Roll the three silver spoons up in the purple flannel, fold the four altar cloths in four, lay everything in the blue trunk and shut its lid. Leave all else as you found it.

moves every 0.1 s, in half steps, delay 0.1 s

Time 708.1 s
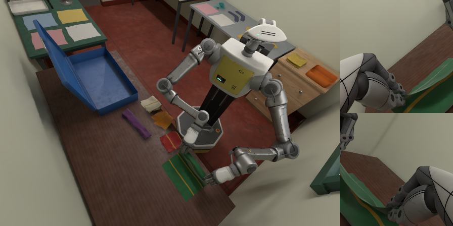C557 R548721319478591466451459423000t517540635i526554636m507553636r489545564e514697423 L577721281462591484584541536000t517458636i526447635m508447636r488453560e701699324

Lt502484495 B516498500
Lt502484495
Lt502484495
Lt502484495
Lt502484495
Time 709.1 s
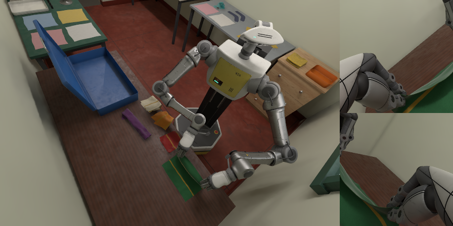C557 R545721317478591465451459423000t517540635i526554636m507553636r489545564e511697421 L575721278462591484584541536000t517458635i526447635m507447636r488453560e699699321

Lt502484495
Lt502484495
Lt502484495
R499498502501500498500 L499498502501500498500t502484495
R490500497507502495500 L490500497503500492500t502484494
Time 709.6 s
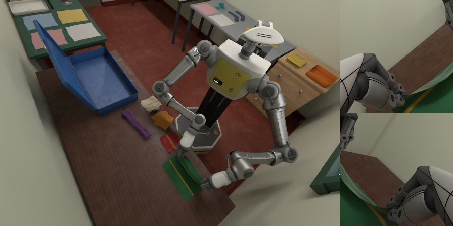C557 R545721317479592466451460423000t517540635i526554636m507553636r489545564e511697421 L575721278463591484584541537000t517458636i526447635m507447636r488453560e698699321

R482504491513502493500 L480502490505498484500t502484494
R479506488516502490500 L476506489506498482500t502484495
R480506490516502490500i499495498 L479506488506498482500t502484495
R482506491516502490500t501508498 L480506490508500483500t502484495
R482506491515502491500 L480506490508500483500t502484495
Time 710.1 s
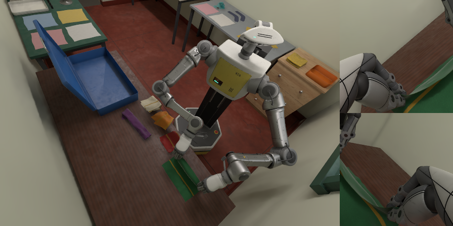C557 R541723314486597479446475420000t517540635i526554635m507553636r489545564e511694418 L570723275477597490588526539000t517458635i526447635m507447636r488453560e689693315

R482510491513500490500t501507498i499496499 L479508491508500483500t502484495
R482512491513500490500 L481510492505500484500t502484495
R482512491513500490500t501508497 L483510492505500484500t502484495
R483512492515500491500t501508498e501482486 L483512492505500484500t502484495
R485512490513500493500t501508498 L483514492507500485500t502484495
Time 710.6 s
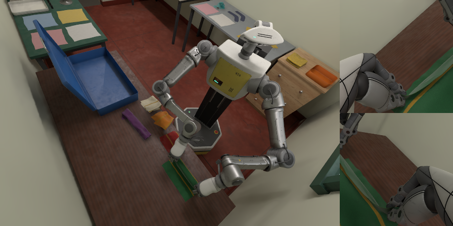C557 R536727312495600492445490417000t517540635i526553636m507553636r489545564e511691415 L566727272491600496591510540000t517458635i526447635m508447636r488453560e678688310

R485514490512500491500i498496498 L483514492507498485500t502484495
R485516493513500490500 L485514493507498485500t502484495
R485516493513500490500 L484514495507500485500t502484495
R485516493513500490500i499495499 L485516493505500484500t502484495
R485516493513500490500t501507498 L486516492505500484500t502484495
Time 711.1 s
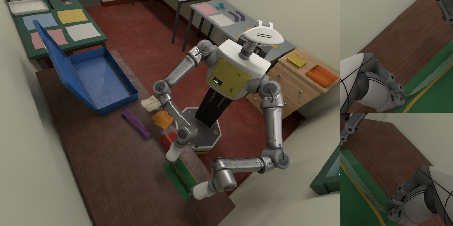C557 R533732309503600504444505417000t517541635i526554635m507553636r489545564e512688412 L562732270505600503591494541000t517457636i526447635m508447637r488453560e666685308

R487518494515500491500 L487518494507500485500t502484495
R489518494513500493500t501508497 L487518494507500485500t502485495
R489518494513500493500 L489518494505500484500t502485495m498508496
R489518494513500490500t501508498 L488518496505500484500t502485495
R491520495513500490500t501508498 L490520497505500484500t502485495
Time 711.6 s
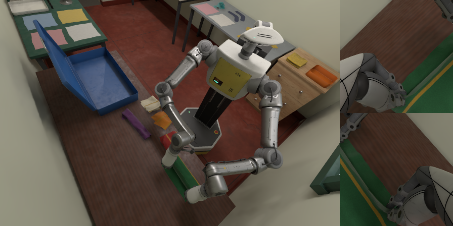C557 R530737308512598518446521419000t517540635i526553635m507553636r489545564e516686407 L560737268519598509589479540000t517457635i526447635m506447636r488453560e654683308

R491520495515500491500t501509497m499496498r500500499 L490520497507500485500t502485495
R492520497515500491500t501508498m499497498 L491520495507500485500t502485495
R494518498512500491500 L494518498507500485500t502485495
R497510500507500495500 L496508502502500491500t502485495
L499500504t502485495
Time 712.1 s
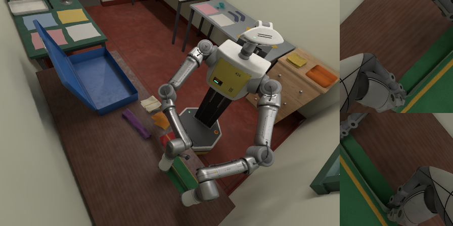C557 R529742306519594529448534422000t517541635i526553635m506553635r489545563e521684402 L558742267531594515586466538000t517457635i526447635m506447636r488453560e642681310

Rt501507498r500500501 Lt502485495
Lt502485495
Lt502485495
Lt502485495
R499498504 Lt502485495
R501498506 Lt502485495
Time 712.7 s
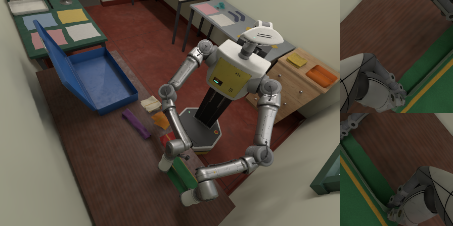C557 R529742307519594528448534422000t517541635i526553635m506553635r489545564e521684402 L558742267531594514586466539000t517457635i526447635m506447636r488453560e643681310

Lt502485495
Lt502485495
Lt502485495
Rt501507498 Lt502485495
Rt501506498i499497499m500498499r500499501 L500498503t501487496i498506498m500505497r501501502
R499498502t501506499i499499500m500500499r500499504 L499498502t501491497i499504499m501503498r501503506
Rt500501499i499505500m500506500r500499506 L498498503t500498499i499497500m501497499r500501507
R498498499t500501500i500506501m500504500r500499506 L498498503t500499499i500496500m500498499r500503508
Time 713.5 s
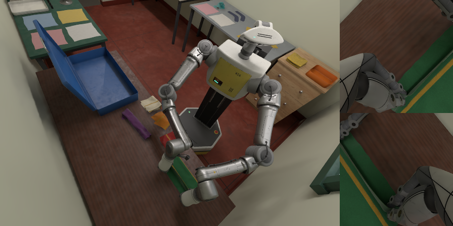C557 R529742307519594528448534422000t517541635i526554636m506554635r489544567e521684402 L558742267531594514586466539000t517457635i526446636m507447636r489455564e642681310

Rt500501499i500507499m500506500 L498498503i500493501m500496499r500501506
R499496502t500502500m500501500 L497496500t501497499i501495500m500499499
R498496503t500499499i500505498m500503500 L497496500t500499499i500493499m500496500
R496498502497500500500t500499500i500501500m500501500 L496496502499500502500t500498499i501492498m500500501
R497498500496502502500t499496500i500502501m500504500 L498498503498500503500t500502499i501492498m500497500
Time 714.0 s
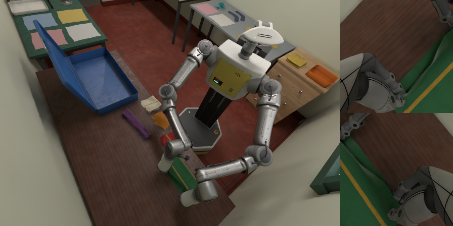C557 R528742306519594528448534422002t517542634i525561635m506560635r489543572e521684402 L557742266531594514586466539000t517457634i525442636m507442635r489456571e641681310

R497498500496502502500t500498500i500500501m500502500 L499498502498500503500t500502500i500499500m500499500
R497498500496502502500t499495500i500504500m500504500 L498498499498500503500t499505500i500499501m500495500
R496498502496500502500t500499500i500501500m501500500 L497496500499500504500i500501500m500497500
R496498502496500505500t499497500i500503500m500503500 L496496502499500504500t499506500i500497500m500494500
R494498501496502505500t500499500i500501500m500501500 L496496499496500505500t500502500i500499500m500499500
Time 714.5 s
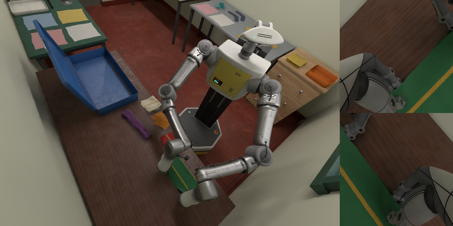C557 R527742305517595525446530421010t516537634i525564636m507563635r489543572e520685403 L556742266528595513587469539007t517461634i526437635m507438635r489456571e642681310

R496498499495502503500t499496500i500504500m500504500e498496499 L494498498496500505500t499504500i500497500m500496500
R491498498495502503500t499494500i500507500m500507500 L494498498498500506500t499506500i500494500m500494500
R490496497492502504500t499491500i500509500m500509500 L492498497497498508500t499509500i500491500m500491500
R487498494492504504500m500507500 L489498494495498509500t499508500i500492500m500492500
R485498493491504505500 L488498493494498511500
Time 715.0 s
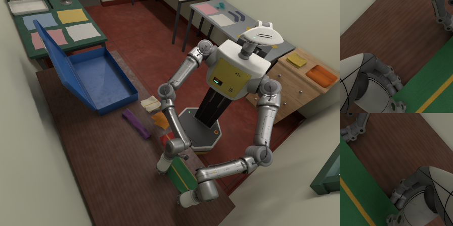C557 R525742304514597519444524421027t515529634i525572636m507572635r489543572e519685404 L554742264522597510588475540025t515470634i526429635m507429635r489456571e643683310

R483498492491504508500 L485496490493498512500
R483498492491504508500 L485496490493496512500
R483498489489504507500 L483498492494496513500
R482498491489502507500 L483498492494498513500
R483498492489502507500 L486498492493500512500
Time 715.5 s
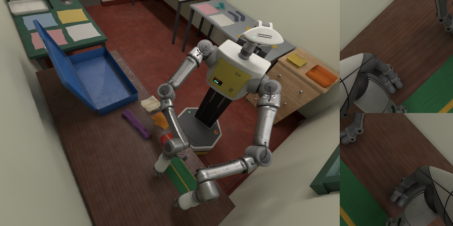C557 R520742300508599511440514422031t515527634i525574636m507575635r489543572e519686404 L549742261511599506589487544032t515473634i526425635m507425635r489456571e644685311

R483494492488500509500 L486494492493500512500
R482488491488500509500 L485488493492500514500i500499500e497500500
R483482492488500509500t500499500i500501500m500501500 L487480494493500512500e500498500
R490476497489500507500t500500499i501500500m500499500 L492476497494500511500t500501500m500499500e503500500
R495474503489496507500t500497500i500503500m500502500 L501474498497502510500t500502500i500498500m500498500
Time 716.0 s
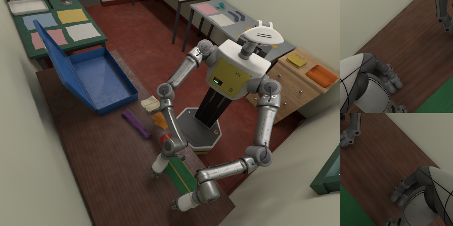C557 R515740297501600501439502421032t515527634i525575636m507575635r489543572e517686406 L545740258501600500590500544032t515474634i526425635m507425635r489456571e646686311

R497470510491494505500t500499500i500501500m500501500 L509470502497506510500t500501500i500499500
R498468519491488505500t499496500i500504500m500504500 L513468506497510510500t500503500i500497500m500497500
R497464526491484505500t500499500i500501500m500501500 L521464506495512509500t500501500i500499500m500499500
R495462532492478504500t499496500i500503500m500504500 L527460508497516508500t499504500i500497500m500497500
R497460536492474504500t500499500i499500500m500501500e454484543 L534458509498520506500t500501500i500499500m500499500
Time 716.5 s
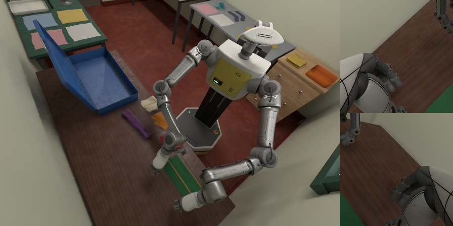C557 R514732300496600493447492416038t514524634i526578636m507578635r489543572e509686414 L548732258492600497593509537037t514476634i526422635m507422635r489456571e655685309

R501456544495472503500t499496500i500504500m500504500e452480548 L540454511498524506500t499504500i500497500m500496500
R506452551495470503500i500504500m500504500e452482554 L546450513498524506500
R506464538496476502500m500503500e466486540 L536462513500518503500m500498500
R502482520 L517480508502510501500
Rt500499500
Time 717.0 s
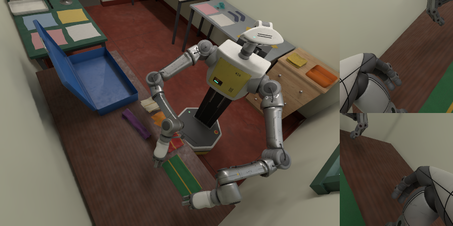C557 R515722309495599486468485406046t514520634i526582636m507583635r489543572e499682425 L557722260487599497597514520045t514480634i526419635m507418635r489456571e666680307

hold
hold
hold
L502496504
R502496504 L502496504
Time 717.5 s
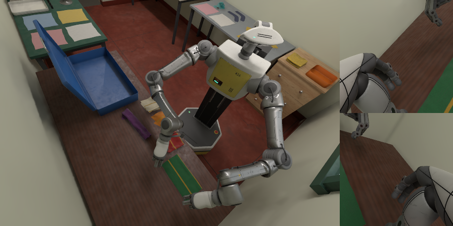C557 R515722309495599487468486406047t513519634i526583636m507583635r489543572e499682425 L557722260487599497597514519045t514480634i526419635m507418635r489456571e666680307

hold
hold
R505498504501492498500 L512494517500512500500
R509498507501484498500 L522490530500526497500
R511496509503482500500 L527490537500532497500
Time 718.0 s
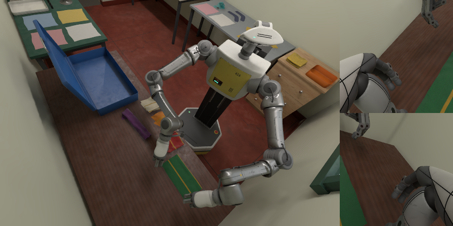C557 R516722310497599487473487405047t513519634i526583636m507583635r489543572e498681426 L560721263487599498599513511045t514480634i526419635m507418635r489456571e669679306

R511496509503480500500 L523492539500532497500
R509496507503480500500 L523494539500532497500
R511498509501480498500 L522496540501532496500
R513498510501480498500 L521496542501534496500
R514498508503480500500 L521496542501534496500
